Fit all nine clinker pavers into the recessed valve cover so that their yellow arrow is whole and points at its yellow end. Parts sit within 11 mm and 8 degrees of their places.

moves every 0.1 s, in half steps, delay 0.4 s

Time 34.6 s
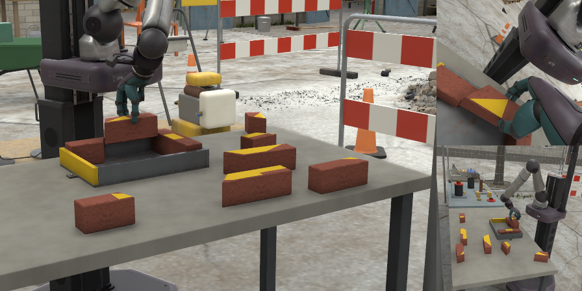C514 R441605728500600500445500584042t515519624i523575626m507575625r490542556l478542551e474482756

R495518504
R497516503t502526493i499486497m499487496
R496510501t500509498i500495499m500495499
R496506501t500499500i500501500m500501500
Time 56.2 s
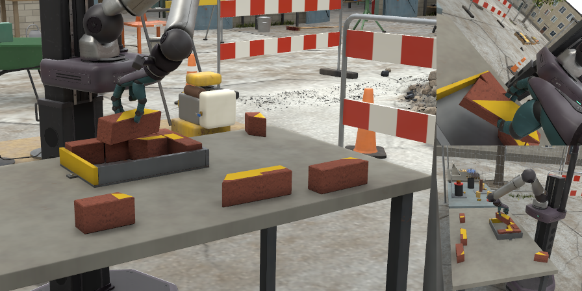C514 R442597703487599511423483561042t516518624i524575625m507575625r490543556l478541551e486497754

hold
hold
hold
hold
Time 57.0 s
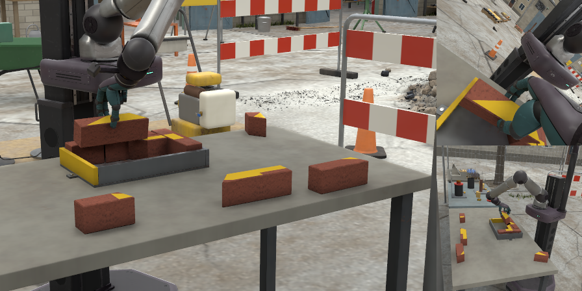C514 R432600703490598517447480583042t517518624i524575625m507575625r490543556l478541551e482502738

hold
hold
hold
R498498501503500501500
R496504501
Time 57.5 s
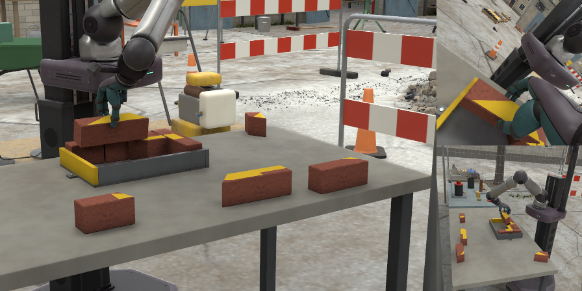C514 R432600703489598516447480582042t517518624i524575625m507575625r490543556l478541551e482502738

R496514501t502535489m499483495
R498524501
R498536501
R498542501
R495544504
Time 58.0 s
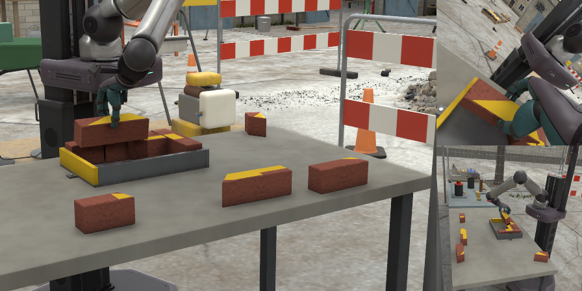C514 R432600703489598517447480582042t517518624i524575625m507575625r490543556l478541551e482502738

R493542505
R492534507
R494528507
R496518506
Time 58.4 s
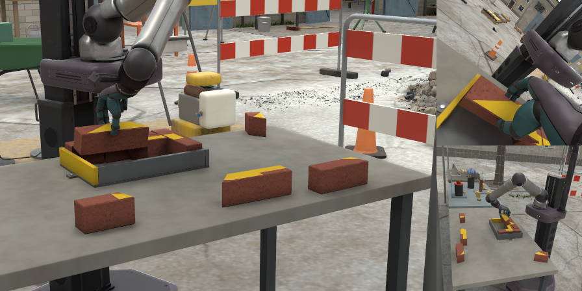C514 R432606703489598518447479582042t516518624i524575625m507575626r490543556l478541551e483506736

R495516504t501527493i498487497m499487496
R497510503t500509499i499495500m500496499
R498504501t500499500i500501500m500501500
R501498497t500497500i501503500m500503500
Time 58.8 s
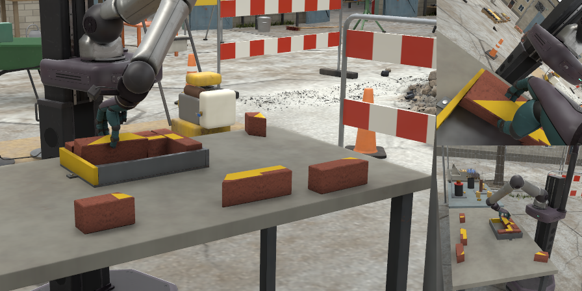C514 R431614704489598518447479582042t516518624i524575625m507575626r490543556l478541551e484511733

R504496494t500496500i500505500m500505500
Rt499494500i500506500m500506500r500498504l500500503
Rt499497500i499505500m499504499r500499504l500499503
Rt499500500r500498507l501497504
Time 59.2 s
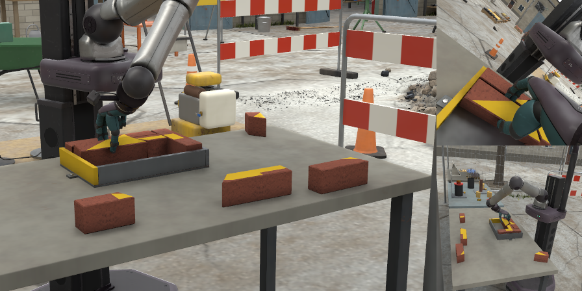C514 R430616705489598518447479582045t516517625i524576626m507576626r490543556l478541551e484513732

Rm499499499l501498505
Ri500497500m500497500r500500503l500500503
R498500501i500496500r500500502l500500503
R498496501m500497500r500500502
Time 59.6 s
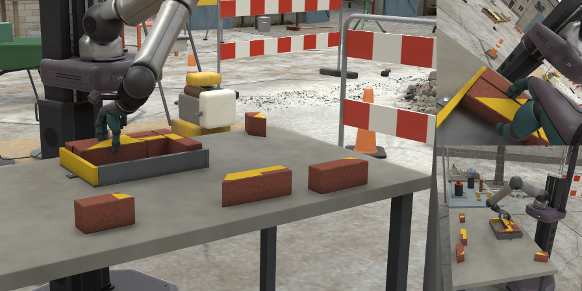C514 R431616704489598518447479582058t516511625i524584626m507584626r490542559l478541553e484513732

R498490501m500497500
R497480499m500496500r500500502l500500501
R498468501
R505456509500498500500t500497500i500503500m500503500
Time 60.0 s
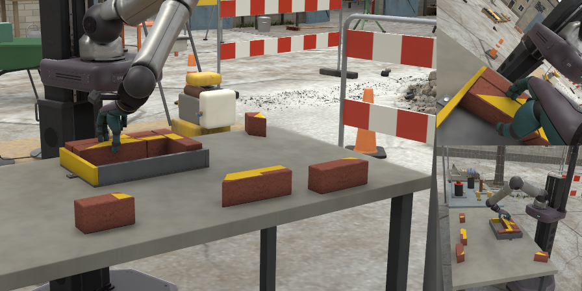C514 R431616704489598518447479582055t515513625i524582626m506583625r490541564l478539558e484513732

R519446521499494498500
R543448545497486499500t500498500
R571456571497476497500
R591470596495468498500
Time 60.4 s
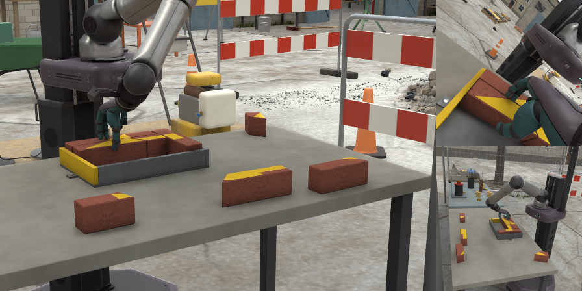C514 R431613704489598518447479582052t515513625i524580626m506579625r490541566l478539559e484511733

R605484609496464495500
R609494614496464495500
R611498615496464495500
R611498615496464495500
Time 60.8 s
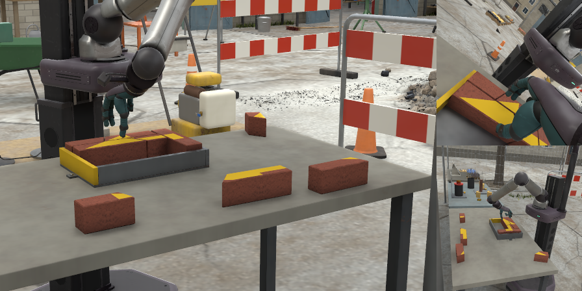C514 R437605709489598516442481579058t515510625i524583626m506583625r490541566l478539560e485503743

R611498615496462495500
R610498616498462494500
R609500614497462493500
R609500614499462492500
